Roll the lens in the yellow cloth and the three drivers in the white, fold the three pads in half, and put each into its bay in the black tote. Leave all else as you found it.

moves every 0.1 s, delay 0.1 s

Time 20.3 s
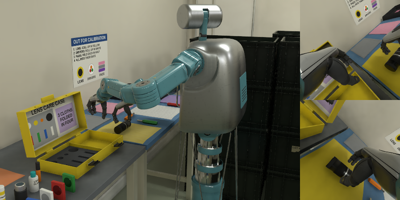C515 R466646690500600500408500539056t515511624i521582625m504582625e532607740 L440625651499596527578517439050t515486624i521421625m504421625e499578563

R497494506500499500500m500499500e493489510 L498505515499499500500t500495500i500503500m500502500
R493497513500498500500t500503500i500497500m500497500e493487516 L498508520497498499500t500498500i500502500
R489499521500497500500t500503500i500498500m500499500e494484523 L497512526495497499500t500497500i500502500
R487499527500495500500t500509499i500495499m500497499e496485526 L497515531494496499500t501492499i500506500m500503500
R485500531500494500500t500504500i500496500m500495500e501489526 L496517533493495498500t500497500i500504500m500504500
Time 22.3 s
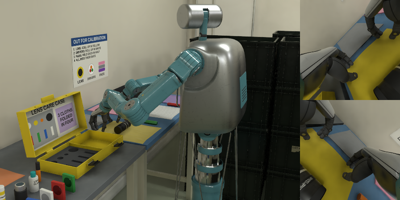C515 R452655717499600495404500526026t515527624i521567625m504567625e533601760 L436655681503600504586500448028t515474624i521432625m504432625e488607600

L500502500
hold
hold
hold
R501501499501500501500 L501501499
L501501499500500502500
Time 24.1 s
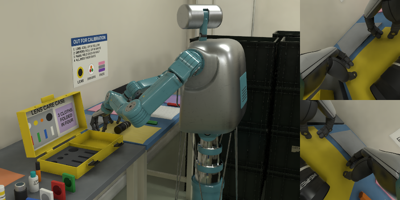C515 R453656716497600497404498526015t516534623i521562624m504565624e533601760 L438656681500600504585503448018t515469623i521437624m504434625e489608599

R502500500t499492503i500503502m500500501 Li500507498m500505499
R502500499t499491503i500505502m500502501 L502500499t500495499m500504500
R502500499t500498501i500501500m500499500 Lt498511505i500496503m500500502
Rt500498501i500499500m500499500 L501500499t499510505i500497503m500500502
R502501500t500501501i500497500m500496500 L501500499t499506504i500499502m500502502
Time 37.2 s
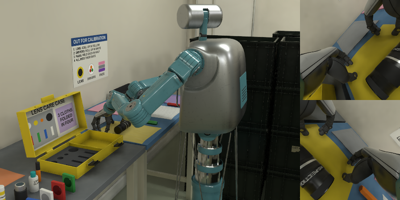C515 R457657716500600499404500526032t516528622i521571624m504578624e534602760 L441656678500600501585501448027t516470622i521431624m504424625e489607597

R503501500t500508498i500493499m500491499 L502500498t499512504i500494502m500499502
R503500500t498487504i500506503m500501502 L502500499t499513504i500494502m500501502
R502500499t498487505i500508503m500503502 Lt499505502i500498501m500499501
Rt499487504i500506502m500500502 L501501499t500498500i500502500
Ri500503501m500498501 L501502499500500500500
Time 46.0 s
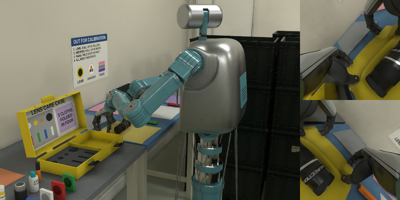C515 R458655715499600500403499526041t515519624i521574625m504575625e534601761 L442655678499600500585501448042t515483625i521426626m504425625e490607597

R500505500t500501500i501500500m500500501 L500504500t500499500i500499500m500499500
R500504500t500499500i500502500m500501500 L500503500
Rt500496501m500501500 Li500499500m500499500
hold
R501502500500500500500t500496501i500501500m500501500
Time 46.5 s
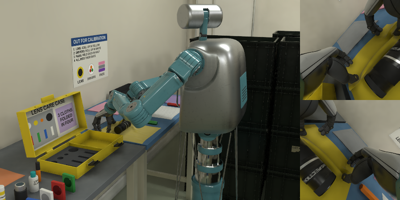C515 R458656715499600500403499526038t515521624i521574625m504574625e534602761 L442656678499600500585501448040t515480625i521426625m504425625e490608597

R501502500 L500502500
Rt500496501
Rt500498500 Lt500499500
R500502500i500499500m500499500 Li500501500m500501500
Rt500500501i500498500m500498500 L499502500t500497500i500503500m500502500
R499502500t500503500m500499500 L498502501t500496499i500502500m500501500
R498502501t501509498i500495499m500498499 L498502501t501489498i500506499m500503499
Rt502517496i500490498m500495499 L498502501t501481496i499510498m500505499
R497502502t502522494i500488497m500493498 L497502501t502480495i499512497m500506498
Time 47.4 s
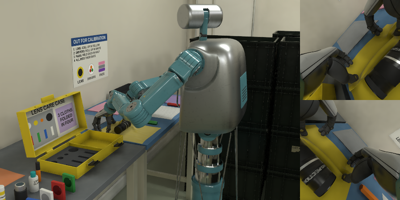C515 R458656715499600500403499526035t515522624i521572625m504573625e534602760 L441656678499600500585501448035t515478624i521428625m504427625e490608597

R497501501i500490498m500494499 L498501501t501485496i500511497m500506499
R498500501t501510497i500493498m500494499 L498501501t500494499i500506499
R498500500i500495499 L498500501t498513505i501494503m500498502
R498500500t500503500m500496500 L498500501t498513505i500495503m500501502
R498500500i500498500m500497500 L498500501t499510503i500494502m500499502
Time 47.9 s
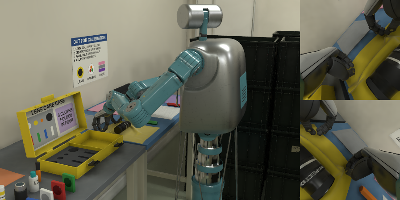C515 R456657716499600500403499526002t517544619i521558622m504564623e534602760 L440657679499600500586501448009t516461621i521440623m504434623e489608598

R498500501t498485505i500508503m500502502 Lt500499500i500501500
Rt499486505i500506503m500502502 Lt501494498i500504499m500501499
R499500500t499487504i500506503 L500502500t500494499i500503500
Ri500502501m500501501 Li500502500
L500501500500500500500t500497499i500502499
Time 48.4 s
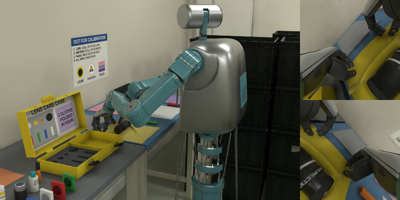C515 R456656716499600500403499526015t516533623i521562625m504563625e534602760 L439656679499600500586501448012t516464623i521439624m504435624e489608599

L499501500t500507502i500497501m500501501
Ri500501501
Rt499497502m500500501 L500501500i500496502m500501501
Lt499505501i500496501
Rt499497501 L500502500t499505501
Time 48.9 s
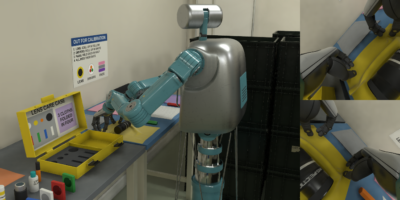C515 R456656716499600500403499526017t515532624i521563626m504563625e534602760 L439656679499600501586501448014t515467624i521438625m504436625e489608599

Rt500496501 Lt499505501i501496501
Rt500498501i500498500m500498500 L500501500t500508501i501494501m500498500
R499502501 L500497500500500500500t500515500i501488500m500492500
Rt500502500i500496499m500496499 L500492500t500521500i500481500m500487501e496495497
R499502501t500506498i500495499 L501489499t500519499i500482499m500485500
R499502501t501512497i500493498m500496499 L502490498500500499500t500515500i499485500m500484500
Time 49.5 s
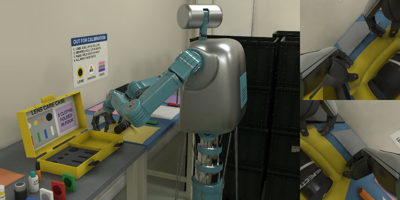C515 R455656716499600500403499526016t515531625i521561626m504561626e533601760 L439655680499600501586501448038t515481625i522426626m504429625e488607598

R498502501t501517494i500491497m500496498 L503492498499500499500t500508500i500492500m500487500
R497501500t501513496i500494498 L504494498499500498500m500492500
R498500500t501513495i499493497m500496498 L505496497
Rt502512495i499492497 L504497497499500499500
R499500501m500497499 L504499497
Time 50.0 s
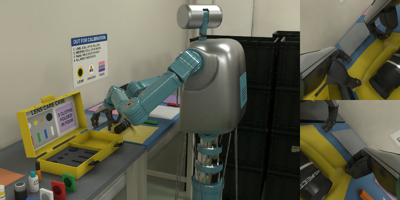C515 R454657716499600500403499526000t515544621i521554624m504556623e533601759 L441651678501600500586499448069t515495624i521411626m504412625e487605597

L503500498
Rm500498500 L502501498
Rt502511496i500491497 L502501499500500499500
R499500500 L502500499
Ri499490496m500498499 L502500499
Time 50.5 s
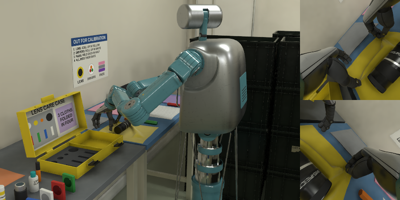C515 R454657716499600500403499526000t515546621i521554624m504553623e533601759 L443651677502600499586498448069t515495624i521411626m504412625e488605596

Rt502512495m500497499 L502501499
R500500500i499490496 L502502499
L502502499
L501502499
Ri499489496 L501502499
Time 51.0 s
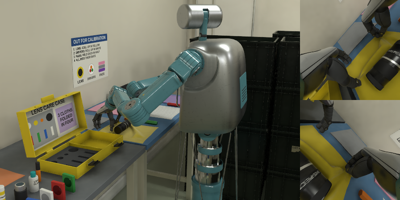C515 R454656716499600500403499526000t515546621i521554624m504552623e533601759 L444651676502600499586498448069t515495624i521411626m504412625e488605595

L500503499
L500504500
L500505500
L500507500
L500508500
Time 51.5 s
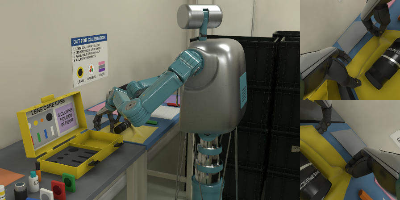C515 R454656716499600500403499526000t514546622i520553625m504552623e533601759 L444653676502600499586498448069t515495624i521411626m504412625e489606595

L500508500
L500506500
L500503500
hold
hold
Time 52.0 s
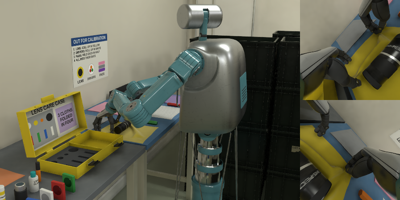C515 R454656716499600500403499526000t514546622i520553625m504552623e533601759 L444656676502600499586498448069t515495624i521411626m504412625e490607595

Lt500497500i500501500m500501500
L499501501t500493500i500503500m500502500
Lt500499500i499500500m500501500
L499501501t500494500i500503500m500502500
L498501501t500499500i500502500m500502500
L497501501t500498500i500501500m500501500
L498501502t500491500i500506500m500504500
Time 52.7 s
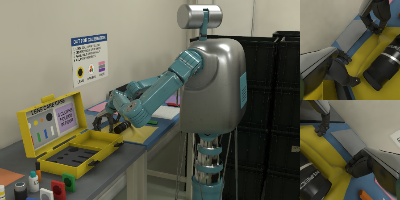C515 R454656716499600500403499526000t514546622i520553625m504552623e533601759 L444656677502600499586498448060t515489624i521414625m504414625e490607596

L497501502t501483498i500511499m500506499
Lt501478497i500514499m500508499
L498501501t501481496i500514498m500509499
Rt503513494 L497501501t501487497i499512498m500509499
L497501502t500494499m500508500
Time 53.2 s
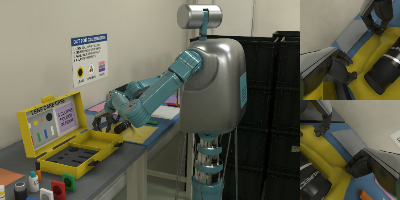C515 R454656716499600500403499526000t514546622i520553625m504552623e533601759 L442656677502600499586498448028t516469622i521428624m504423624e489607597

L497500502t499515504i500495502m500501502
L498500502t499514504i501495502m500499502
Rt503513495 L498500502m500500502
L497501502t499501501i500500501m500501501
Rm501498499 Lt500496499
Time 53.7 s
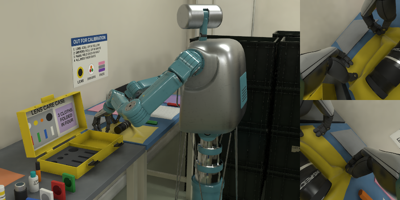C515 R454656716499600500403499526000t514546622i520553625m504552623e533601759 L441656678502600499586498448031t516476624i521431625m504430625e489607598

Ri500489495m501497499 L498501501500500501500t500490498i500503499m500500499
Ri500488495 L497501501t501486497i500506499m500502499
Rt503514494 L498501501500500500500t501490498i500505499
Lt500506501i500498501m500500501
Lt499510502m500500501
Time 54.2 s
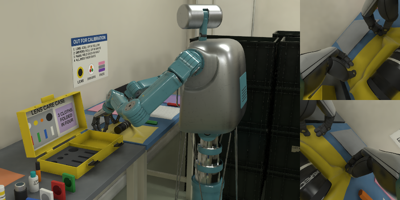C515 R454657716499600500403499526000t515546622i521553625m505551623e533601759 L440656679501600499586498448014t516464622i521436624m504433624e488607599

Lt499508502
L499501500i500497501m500501501
hold
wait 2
R501498500 L499497500t500505500i500492501m500494500
R501496500 L500492500t500511500i500485500m500486500
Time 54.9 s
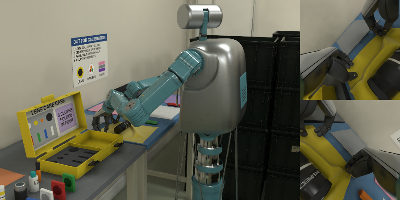C515 R454656716499600500403499526000t515546622i521553625m505551623e533601759 L440656679501600499586498448024t515473624i521434625m504434625e488607599

R501495499 L501489500t500516500i500483500m500483500
R502494499 L502491499t500515500i500488499m500486500
R502494499 L503493498500500501500
R502494499 L504494498501500501500m500497500
R502494499 L505496498
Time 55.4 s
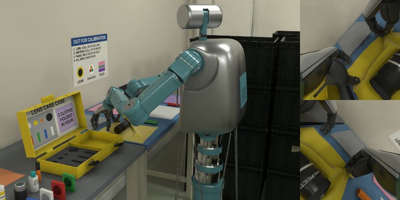C515 R455654716499600500403499526000t514547622i522553625m505551623e533601760 L440652679501600499586499448060t515490624i521415625m504415626e488606598

R502495499 L504497497
R501497499 L503499498500500501500
R501498500 L502500498
L502501499
L502501499
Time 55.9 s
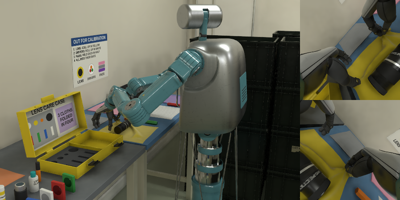C515 R456651715499600500403499526000t514547622i522553625m505551623e533600761 L442650677499600500586500448062t515492624i521414625m504415626e488606596

R500500500 L502502499
L502503498
L501503499501500500500
L500503499
L500504499
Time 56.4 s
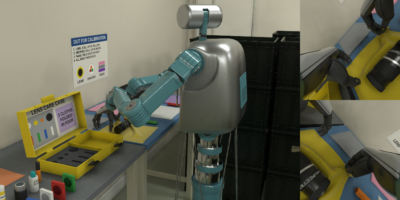C515 R456651715499600500403499526000t514547622i522553625m505551623e533600761 L443652677500600500586501448062t515492624i521414625m504415626e489606595

L500506500
L500508500
L500509500
L500508501
L500506501
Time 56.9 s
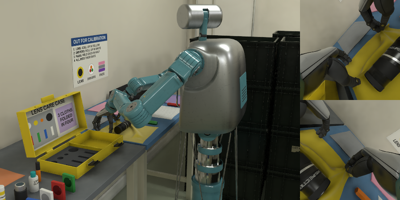C515 R456651715499600500403499526000t514547622i522553625m505551623e533600761 L443655676499600501586501448062t515492624i521414625m504415626e490607595

L500504500
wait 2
Lt500499500i500501500m500501500
L501502499t500498500
Lt500497500i500502500
L502502499t500492500i500505500m500503500
L502502498t501486499i500509500m500505499
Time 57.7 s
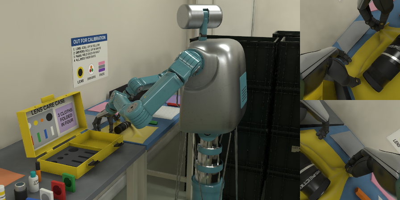C515 R456651715499600500403499526000t514547622i522553625m505551623e533600761 L443656677499600501586501448062t515492624i521415625m504415625e491608595

L502502498t502478497i500513499m500508499
L501502499t502478497i500513499m500509499
L501501499i500510498m500508499
L502501498t500493499i500506499m500508500
L502501498t499500500i500502500
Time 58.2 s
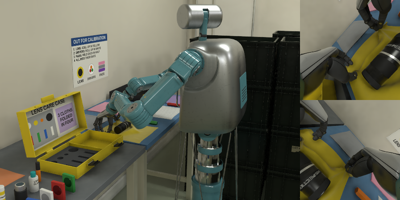C515 R456651715499600500403499526000t514547622i522553625m505551623e533600761 L444656676499600501586501448027t517470622i521432624m504423624e491608594

L502501499t499502501i500499501
L502501499t499506502i500496502m500500501
L503501498t499508502i500495501m500501501
L503501498t499508502i500496501m500501501
L503502498t500502501i500499500m501500500
